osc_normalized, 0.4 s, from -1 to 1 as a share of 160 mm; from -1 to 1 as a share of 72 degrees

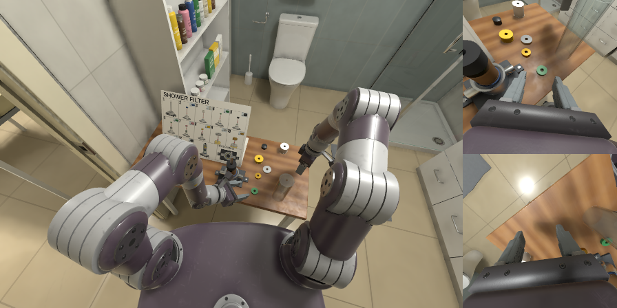R 432 -320 91, 0 0 -100, -77 64 0, 64. L 326 -45 75, 37 -70 -61, -89 -46 -1, 54. Base. Head 0 56. Camera 13 -1 811, 56 0 -83, 0 -100 0

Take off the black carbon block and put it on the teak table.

[0.000, 0.000, 0.000, 0.000, 0.000, 0.000, -0.35, 0.215, 0.378, 0.301, -0.002, -0.001, 0.149, -0.36, 0.000, 0.000, 0.000, 0.000, 0.000]
